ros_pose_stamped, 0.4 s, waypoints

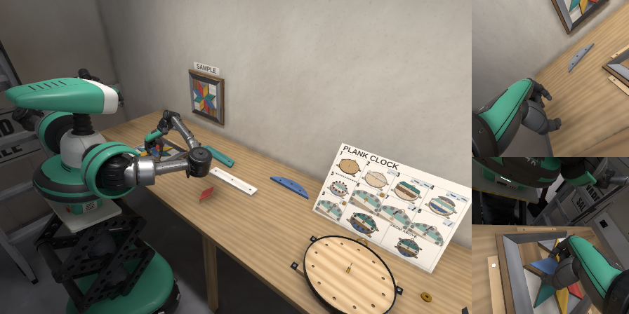R 364 26 58, -1 0 -100, -70 72 1, 21, tips 15 22 125, 15 71 126, 7 45 63, -10 42 56, -22 42 51. L 403 415 186, 0 0 -100, -100 0 0, 28, tips 15 -17 124, 15 -77 126, 6 -43 74, -10 -40 66, -22 -39 59. Base. Camera -184 -951 764, 64 52 -57, 64 -77 2
right_pose: {position: {x: 0.3643, y: 0.0256, z: 0.0583}, orientation: {x: 0.376, y: -0.927, z: -0.002, w: 0.002}}
right_gripper: {position: 0.0209}
right_thumb: {thumb_x: 0.0147, thumb_y: 0.0222, thumb_z: 0.1246}
right_index: {index_x: 0.0148, index_y: 0.0710, index_z: 0.1256}
right_middle: {middle_x: 0.0067, middle_y: 0.0451, middle_z: 0.0629}
right_ring: {ring_x: -0.0096, ring_y: 0.0422, ring_z: 0.0561}
right_little: {little_x: -0.0219, little_y: 0.0421, little_z: 0.0506}
left_pose: {position: {x: 0.4033, y: 0.4148, z: 0.1857}, orientation: {x: -0.706, y: 0.708, z: -0.002, w: 0.001}}
left_gripper: {position: 0.0283}
left_thumb: {thumb_x: 0.0153, thumb_y: -0.0167, thumb_z: 0.1244}
left_index: {index_x: 0.0149, index_y: -0.0767, index_z: 0.1257}
left_middle: {middle_x: 0.0064, middle_y: -0.0434, middle_z: 0.0743}
left_ring: {ring_x: -0.0100, ring_y: -0.0405, ring_z: 0.0659}
left_little: {little_x: -0.0216, little_y: -0.0389, little_z: 0.0595}
base: {forward: 0.0000, left: 0.0000, turn_left: 0.000}

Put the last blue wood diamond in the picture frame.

right_pose: {position: {x: 0.3643, y: 0.0249, z: 0.0459}, orientation: {x: 0.376, y: -0.927, z: -0.005, w: -0.001}}
right_gripper: {position: 0.0059}
right_thumb: {thumb_x: 0.0157, thumb_y: 0.0340, thumb_z: 0.1224}
right_index: {index_x: 0.0162, index_y: 0.0593, index_z: 0.1233}
right_middle: {middle_x: 0.0067, middle_y: 0.0452, middle_z: 0.0628}
right_ring: {ring_x: -0.0097, ring_y: 0.0424, ring_z: 0.0560}
right_little: {little_x: -0.0216, little_y: 0.0421, little_z: 0.0505}
left_pose: {position: {x: 0.4033, y: 0.4147, z: 0.1857}, orientation: {x: -0.706, y: 0.708, z: -0.002, w: 0.001}}
left_gripper: {position: 0.0286}
left_thumb: {thumb_x: 0.0150, thumb_y: -0.0174, thumb_z: 0.1244}
left_middle: {middle_x: 0.0064, middle_y: -0.0432, middle_z: 0.0741}
left_ring: {ring_x: -0.0100, ring_y: -0.0405, ring_z: 0.0660}
left_little: {little_x: -0.0214, little_y: -0.0389, little_z: 0.0595}
